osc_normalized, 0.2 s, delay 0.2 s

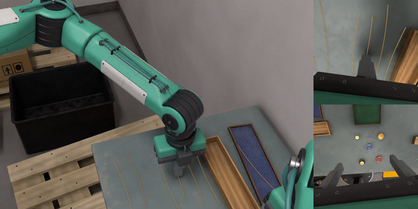R 635 -278 256, 0 0 -100, 0 -100 0, 110. L 635 72 26, 0 0 -100, 99 -14 0, 0. Camera 368 -416 800, 28 65 -70, 92 -39 0

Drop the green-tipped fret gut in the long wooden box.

[0.000, 0.000, 0.000, 0.000, 0.000, 0.000, -1.00, 0.005, 0.025, -0.017, 0.000, 0.000, 0.000, 0.76]
